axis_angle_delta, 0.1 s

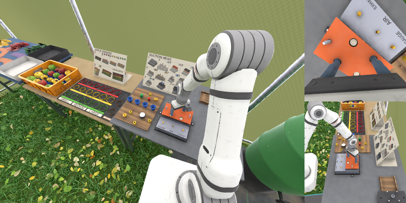R 482 131 86, 0 0 -100, -62 79 0, 88. Base. Camera -3 172 737, 62 19 -76, 29 -96 0

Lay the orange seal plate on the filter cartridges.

position: 0.0 0.0 0.0; gripper: 7.9
base: 0.0 0.0 0.0
